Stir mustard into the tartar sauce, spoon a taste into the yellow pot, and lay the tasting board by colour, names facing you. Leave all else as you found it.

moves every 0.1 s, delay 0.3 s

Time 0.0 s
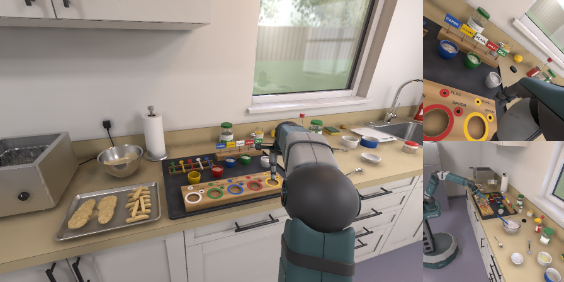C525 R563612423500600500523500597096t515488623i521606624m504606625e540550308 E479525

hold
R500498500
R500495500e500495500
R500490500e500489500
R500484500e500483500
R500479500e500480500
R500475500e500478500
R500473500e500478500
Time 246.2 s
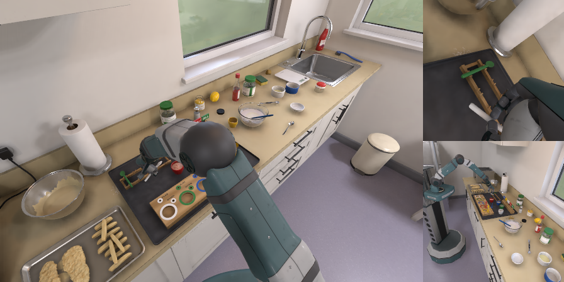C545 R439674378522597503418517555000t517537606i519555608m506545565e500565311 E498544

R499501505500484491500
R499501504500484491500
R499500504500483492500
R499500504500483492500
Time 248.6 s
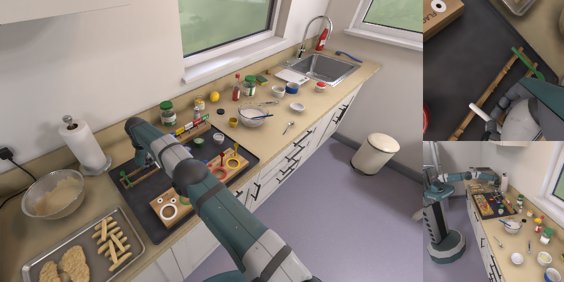C545 R436680399541580544434560454000t518536607i519554607m506544565e489608325 E498544

R499506499
R500503500500500500500
R500501500
hold
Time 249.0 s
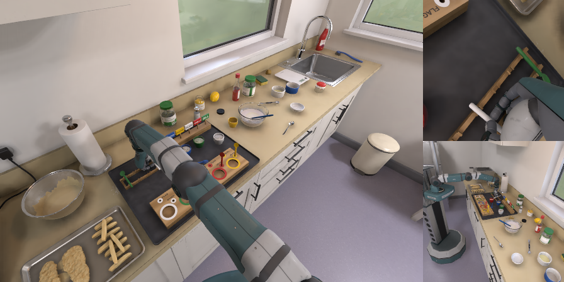C545 R436683398540579546436560451000t518536607i519554607m506545565e488610325 E498544

hold
Rt500502499i501497498
Rt500501500i500499500
Rt500499500i500501500
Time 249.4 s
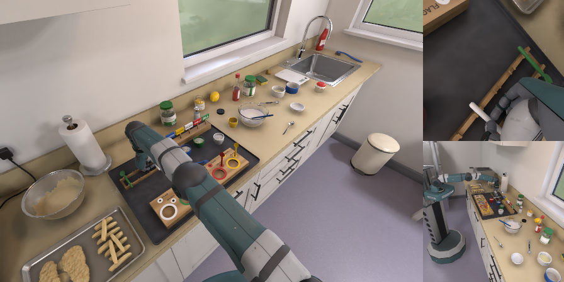C545 R436684398540579546437560451000t518536607i519554607m506544565e488611325 E498544

Rt500496500i499503500
Rt500494500i499506500
Rt500495500i499507500m500499503
Rm500498504
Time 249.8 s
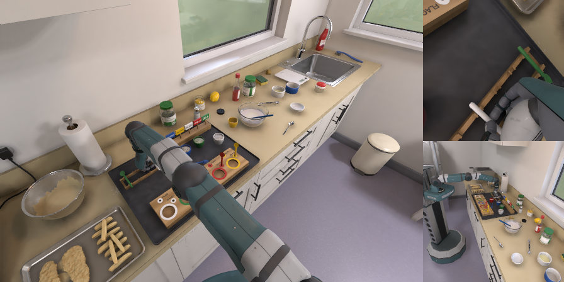C545 R435684398540579546437560451000t518536607i519555608m506545565e488611325 E498544

Ri499505501m500499507
Rm500500506
R499499499i499504501m500501505
R498497498500499500500m500500502
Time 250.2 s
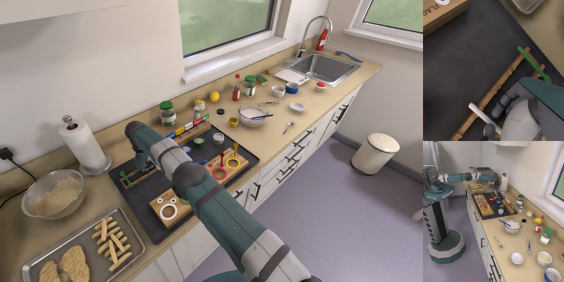C545 R435684398540579546436560451006t518531607i518560607m506543567e488610325 E498544

R496491496i500503501m500500502
R495483495501499501500i500501500
R499475496502502502500i500499500
R505472497503507504500
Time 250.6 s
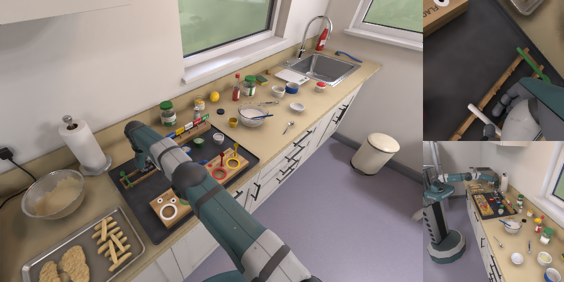C545 R435683398540579546437560451008t518530607i518564608m507543573e488610325 E498544

R514477501503517506500t500501500
R522485503503525507500
R527493505503530509500
R529496505503532510500
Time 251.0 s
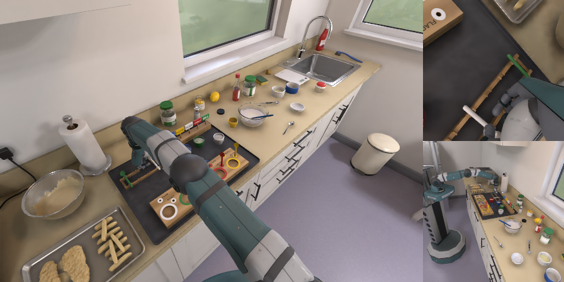C545 R435675396539579547433559455009t518530607i518564608m507543574e489598323 E498544

R530497505502533511500
R529498505502534511500
R529499505501533512500
R529499505501533513500
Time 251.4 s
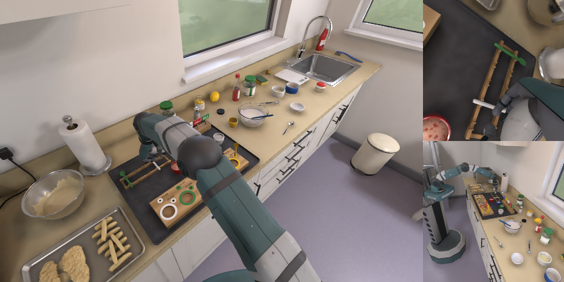C545 R445671397545583533415551488007t518531607i518564608m507543574e496582321 E498544

R530499505501533513500
R530499505501532514500
R532499505501532514500
R534499505501532515500
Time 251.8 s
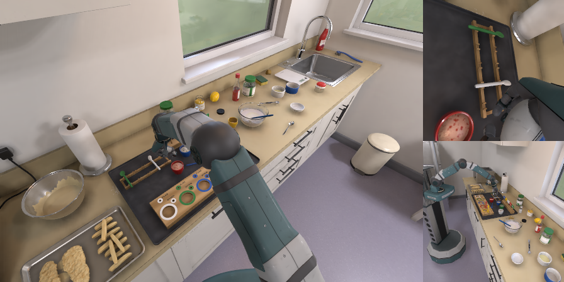C545 R457670399542590514412536531007t518531607i518564608m507543574e505572320 E498544

R537499505501532515500
R539501505501530515500
R534505504501526513500
R526511503501521511500
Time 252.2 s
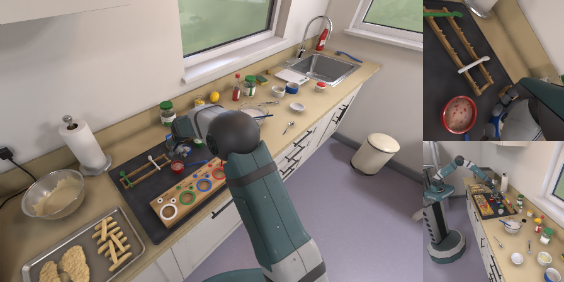C545 R469670400525597499430519569007t518531607i518564608m507543574e513564319 E498544

R515517502501513507500
R506520501
R502514501500501501500
hold
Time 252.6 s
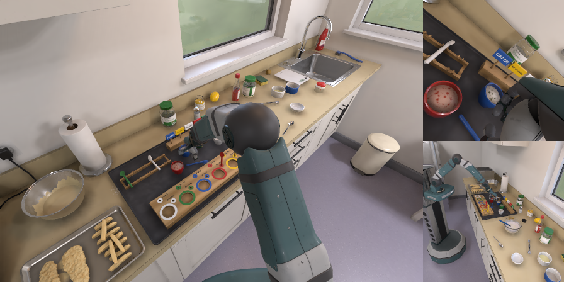C545 R481672402505600495458507590007t518531607i518564608m507543574e520560318 E498544

hold
hold
R500505500
R501510500500500500500
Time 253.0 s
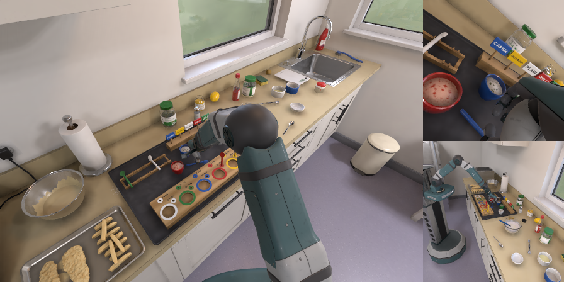C545 R482678402502600495463505593007t518531607i518564608m507543574e520562320 E498544

R502516499
R502518500
R501518500
R501515500
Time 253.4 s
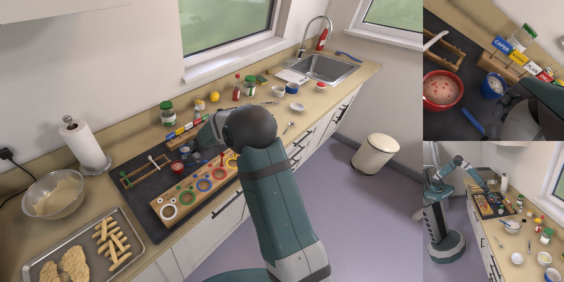C545 R482680402502600495462505593007t518531607i518564608m507543574e519563321 E498544

R501512499
R500508500
R500505500i500499500
hold
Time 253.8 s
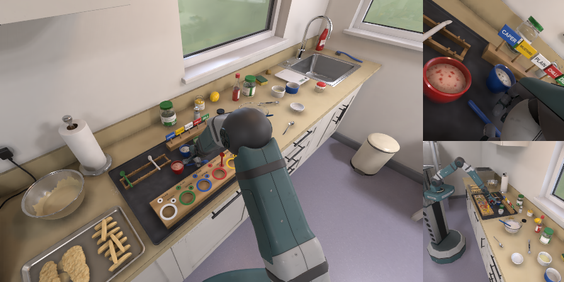C545 R483687402502600495463505593007t518531607i518564608m507543574e518567324 E498544

hold
Rt500504500i501496501
Ri500496501
hold
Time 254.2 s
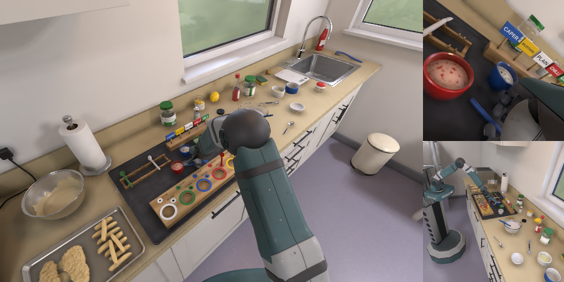C545 R483688402502600496463504593007t518531607i518563607m507543574e518568325 E498544

Rt500503499i500496501
hold
Rt500497500i501496501
Ri501496501
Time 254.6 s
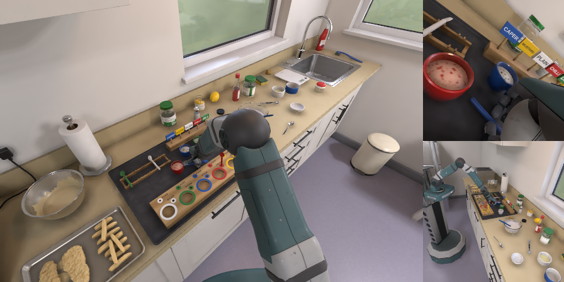C545 R483688402502600496463504593001t518535607i518559607m507543574e518568325 E498544

Rt500499499i500501500
Rt500504498i500499499m500500498
Rt500505498m500500497
R501501499m500500497
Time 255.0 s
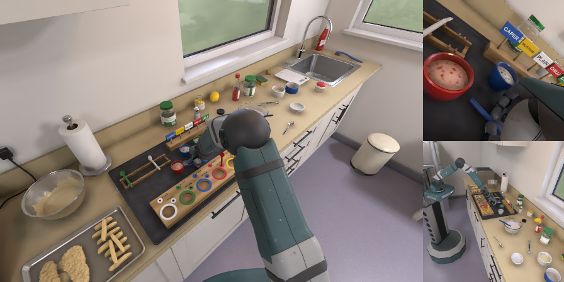C545 R483688402502600496463504593000t518534607i519555607m507543574e518568325 E498544

R501500499m500500497
R501498500m500500497
R500495500i500498500m500500497
R500492500t500502500m500500497
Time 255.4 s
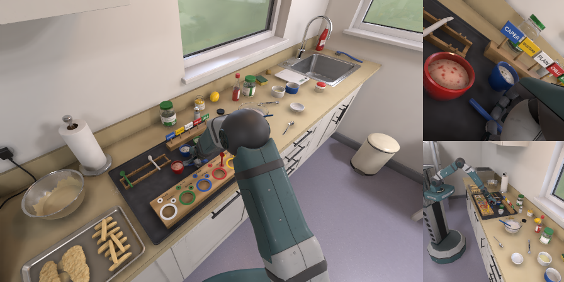C545 R483688402502600496463505593000t518536605i519555606m507543572e518568325 E498544

R500490500i500497499m500500497
R500489500m500500497
R500487500
R500486500t501503499i501497499m500501498
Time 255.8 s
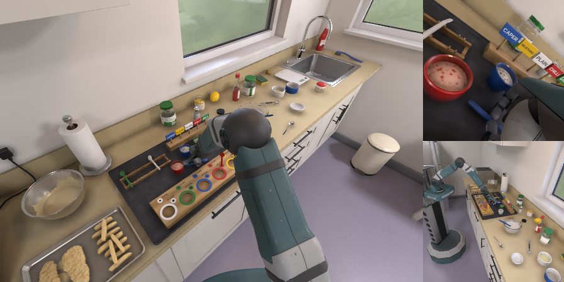C545 R483687402502600495463505593000t518536605i519555607m507543568e518567324 E498544

R500486500
R501490500t500503499
R501495500
hold
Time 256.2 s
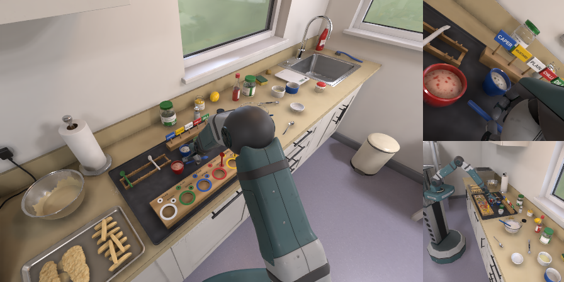C545 R483682402502600495462505593000t518536606i519554607m507544565e519564322 E498544

Ri500496498
hold
R499497500
R499493500
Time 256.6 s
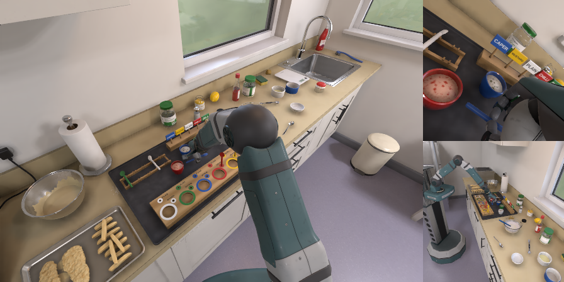C545 R483679402502600495463505593000t518537606i519554608m507544565e520563321 E498544

R496488499500497499500
R490483498500494497500
R483482497499490495500
R476483496499486493500
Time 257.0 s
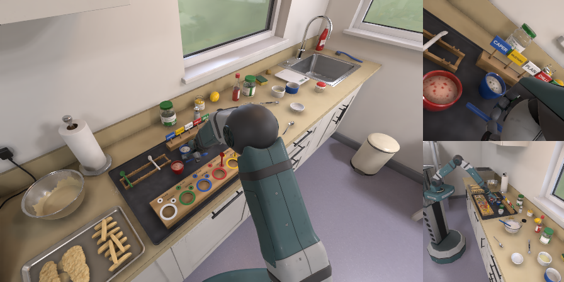C545 R483678402502600495462505593000t518536606i519554608m507544565e520562320 E498544

R473487496499483492500
R474490496499482491500
R476494495499482491500
R478496496499483492500
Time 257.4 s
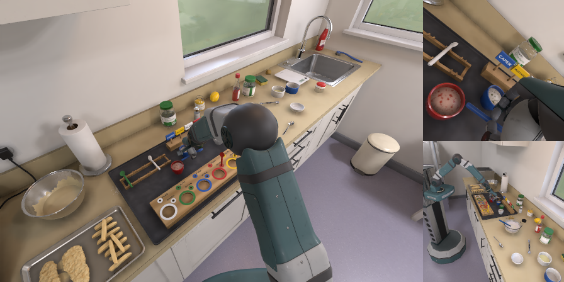C545 R477671401509599495451509587000t518536606i519554608m507544564e518560318 E498544

R480499496499483492500
R481500496499482492500
R482500496499482492500
R482501496499482492500
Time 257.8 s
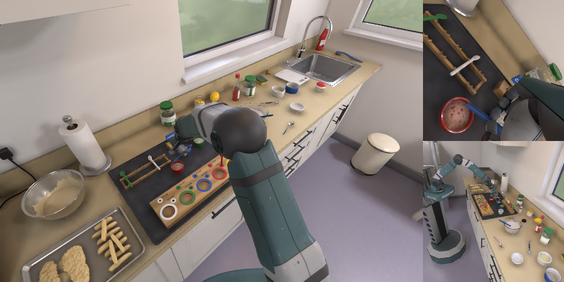C545 R468668399522597498433517572000t518536606i519554608m507544564e513562317 E498544

R482501496499482492500
R482501496499482493500
R482500496499482493500
R482500496499482493500
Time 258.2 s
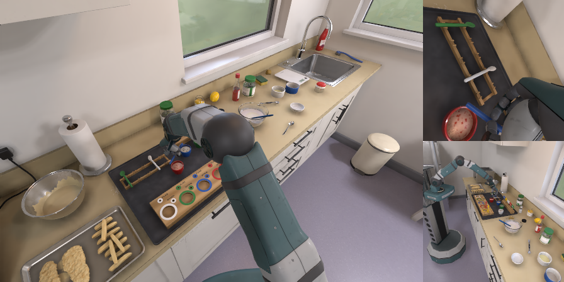C545 R461668398534594504419527553000t518536606i519554608m507544564e509566318 E498544

R482500496499482493500
R483501495499482493500
R483500495499482493500
R483500495498482494500
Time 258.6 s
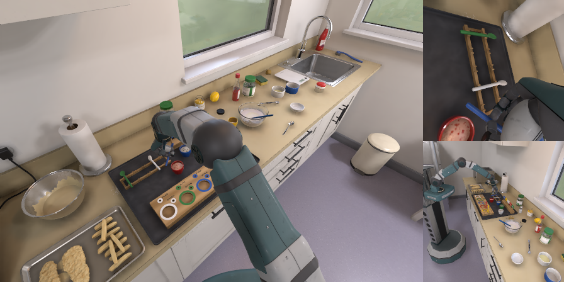C545 R454668397542590513412537530000t518536606i519554608m507544564e504571319 E498544

R483500496498482494500
R483501496498482494500
R482502496498481494500
R481503496498481494500
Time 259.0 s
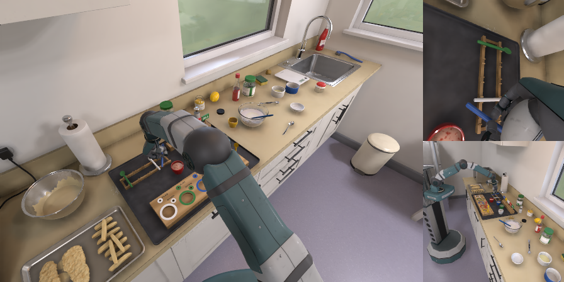C545 R447668395546586523411546506000t518536606i519554608m507544564e499576320 E498544

R479505495499482495500
R477509495499482495500
R476513495498482495500
R477517495498483496500
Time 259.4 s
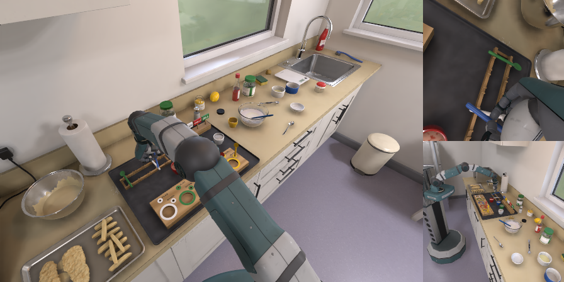C545 R439668394546582533417553482000t518536606i519554608m507544564e493584321 E498544

R481519496499487497500
R488519497499492498500
R495515499
R498508500500499500500
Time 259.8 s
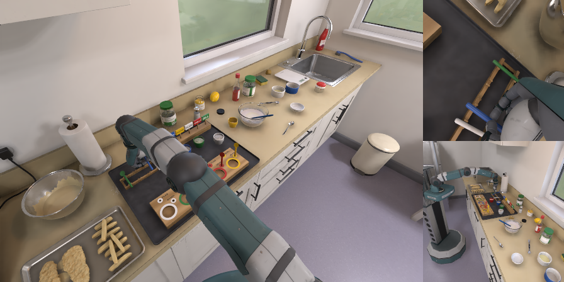C545 R430673392542580542428558461000t518536606i519554608m507544564e487599321 E498544

R500502500
hold
hold
hold
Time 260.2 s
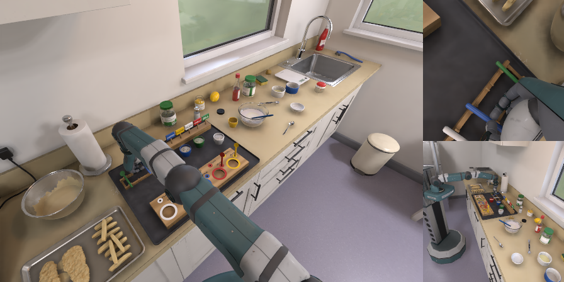C545 R427679391540580544433559455000t518536606i519554608m507544564e485609321 E498544

R500502500
R500504500
R500507500501499501500
R500508500
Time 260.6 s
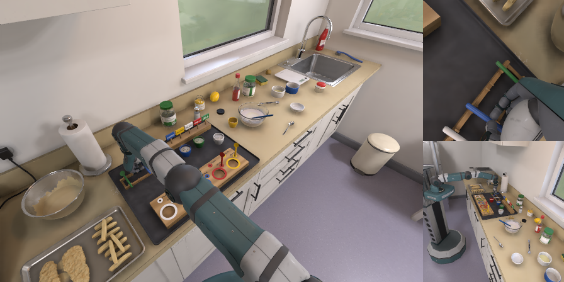C545 R426679392540580545433559455000t518536606i519554608m507544564e485608321 E498544

R500508499
R500507500
R500504500
hold
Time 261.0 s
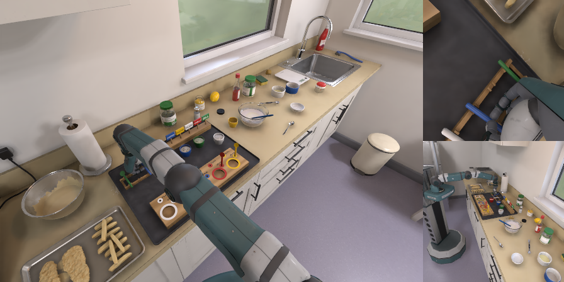C545 R426682392539580546432559455000t518536606i519554608m507544564e485607321 E498544

hold
hold
Rt500501500i500498499
Rt501500500i500499500
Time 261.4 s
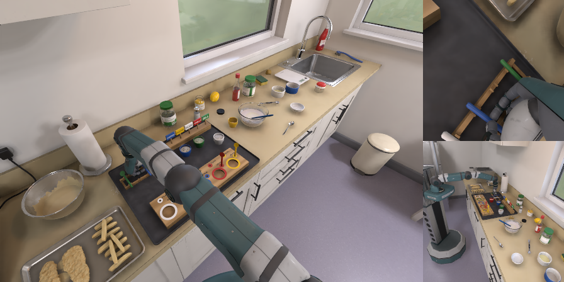C545 R426684391539580546432559455000t517536606i519554608m507544564e484608321 E498544

Rt500498500i500502500
Rt500495500i499505499
Rt500492501i499509499m500500502
Rt500496500i499508500m500500503
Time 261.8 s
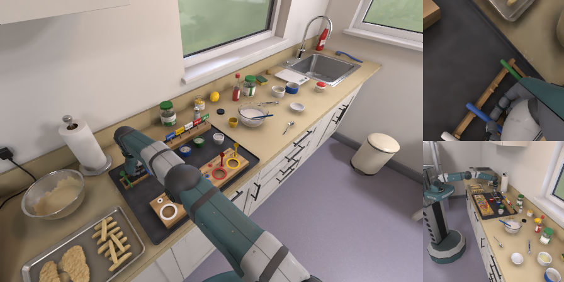C545 R426684391539580546433559455000t517536606i519554608m507544564e484608321 E498544

Rm499499509
Rm499500509
Rm500500506
R499500499m500501503
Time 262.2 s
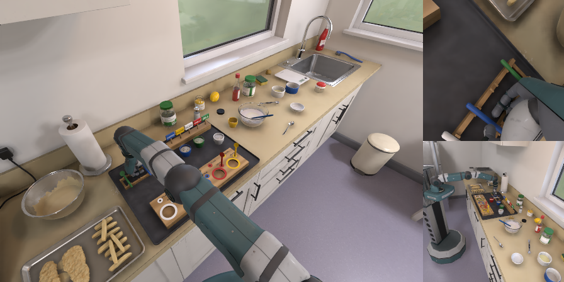C545 R426684391539580546432559455008t517530607i518562607m507544566e484608321 E498544

R498497498m500500501
R496494497i500501501
R496488496500499500500
R496481496501499501500
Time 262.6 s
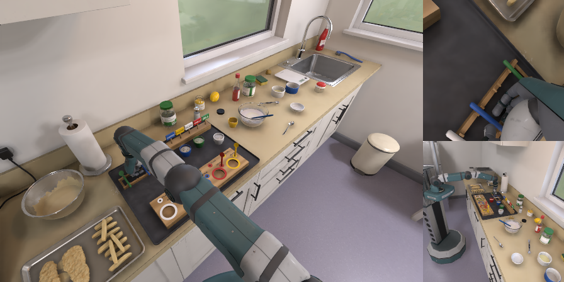C545 R426683391539580546432559455008t517531606i518563607m506544574e484608321 E498544

R497476497501499501500
R498475497502499502500
R499481498i500499499
R500489499
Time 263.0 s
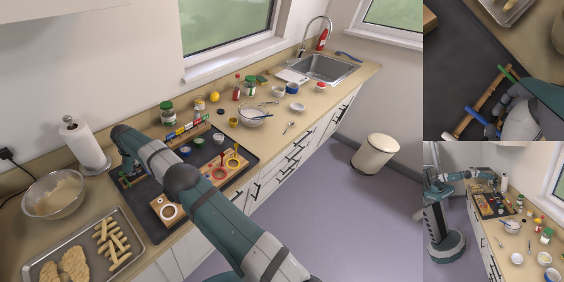C545 R425679390538580546433558455008t517531606i518564608m506543575e484605320 E498544

hold
hold
Ri500500501
Rt501497505i499503505m500500504
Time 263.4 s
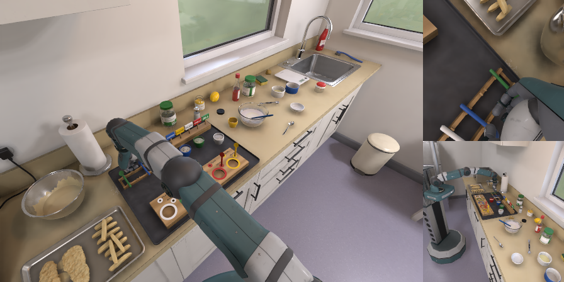C545 R424671389536580548432558455008t517531606i518564608m506543575e485597319 E498544

Rt501486514i499516515m499504521
Rt501472518i501531517m498525542
Rt500466513i505536510m498550545
Rt499471504i503523502m500557529
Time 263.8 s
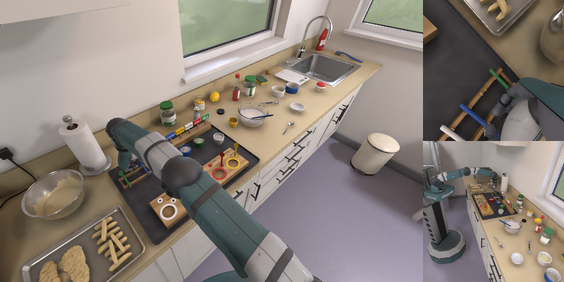C545 R424671389536580548432558455009t517530607i518565609m506543575e485597319 E498544

Rt497484499i505509499m502537509
Rt497493498i504503499m502520500
Rt498497499
hold
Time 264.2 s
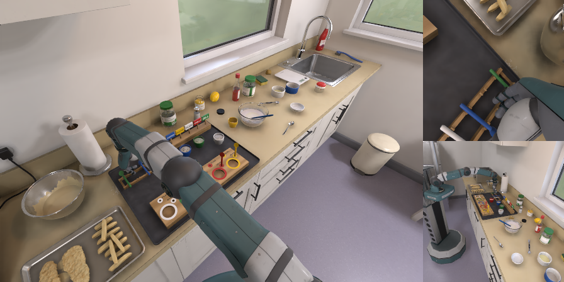C545 R424671389536580548432558455084t518495625i520603625m504587626e485597319 E498544

hold
R501498501500505501500t500505501i500496500m500494499
R503497502499512502500t500512502i500490500m500488500
R505496505498521503500t500513501m500488500
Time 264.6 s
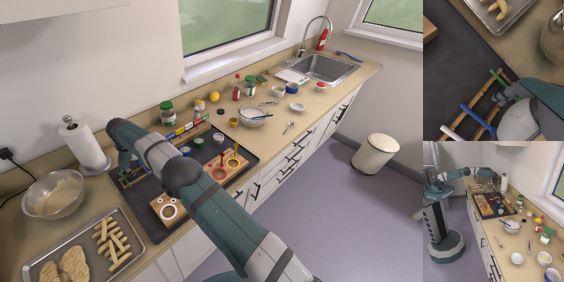C545 R424671389536580548432558455096t515488623i524603625m506606626e485597319 E498544

R507495506497529504500t500513500i500495498m501488500
R509493508497535505500t500510500i500493499m501488500
R510492508497537506500t500511500i500489500m500488500
R510493508497538506500t500513500i500488500m500488500
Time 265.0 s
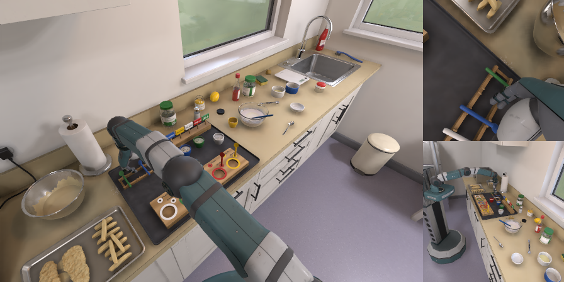C545 R425670390542581541424556466081t515498625i524593626m506596625e485598319 E498544

R509495507496538505500t500511500i500488500m500488500
R507497506495538505500t500510500i500488500m500488500
R506499506495538505500t500509500i500488500m500488500
R506499506496538505500t500509500i500488500m500488500
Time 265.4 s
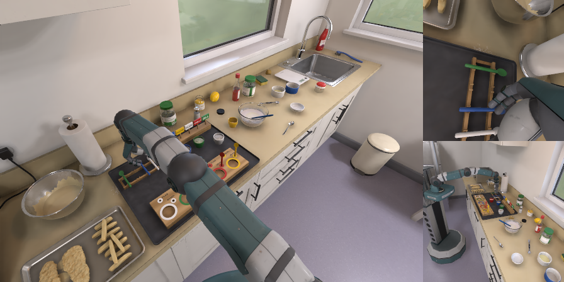C545 R429668392549586513413549506056t515511625i524582625m506582625e488598322 E498544

R506499505496538505500t500510500i500489500m500495500
R507499505495538505500t500510500i500494500m500494500
R507500504495538504500t500505500i500496500
R507501504494537503500i500499500m500499500
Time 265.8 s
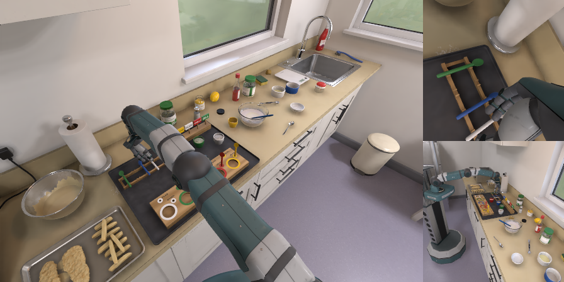C545 R431667393542589482425545548029t515523625i524568626m507567626e490599324 E498544

R507501504493538502500t500504499i500497499m500497499
R508500504493538501500t500502500i500500499m500499500
R508500503493538501500
R509500503494538500500i500501500
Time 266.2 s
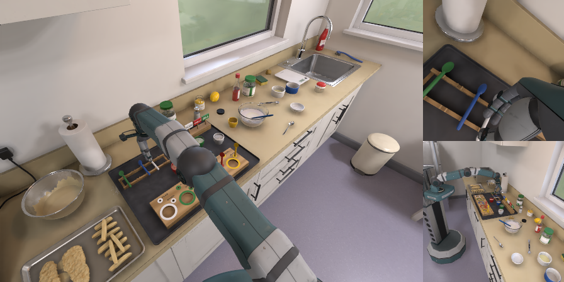C545 R433667394520589458457546577015t515531625i524561626m507562626e493596326 E498544

R511501503494538500500
R514500505494538499500i500500501
R516500505495538499500
R516501505496537499500
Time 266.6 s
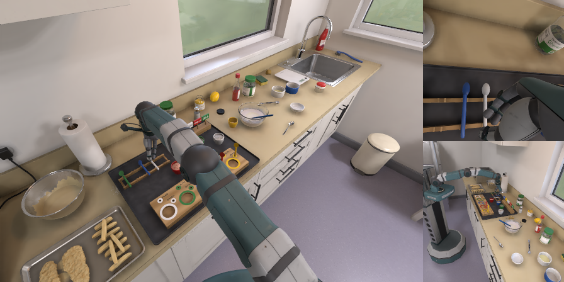C545 R435667395492584446501554584013t515533625i524561625m507561625e495596327 E498544

R513503505497534499500
R506509506497526499500
R499516507498517499500
R495520509
